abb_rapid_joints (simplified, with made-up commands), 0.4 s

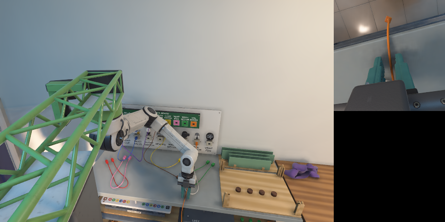R joints 18 81 124 97 -87 -56 80, 454 -351 24, -17 5 -98, 28 96 0, 22. Torso joints 536. Base. Camera -387 -212 930, 91 -4 -42, -4 -100 0
MoveAbsJ [18.0,80.8,124.4,97.1,-86.7,-55.6,80.4], v10, fine, tool0;
g_MoveTo 21.6;
Set_torso [536.1];
Set_base [0.0,0.0,0.0];

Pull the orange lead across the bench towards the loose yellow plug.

MoveAbsJ [18.0,80.3,124.5,96.5,-86.7,-55.5,81.2], v10, fine, tool0;
Set_base [0.1,-0.1,0.0];
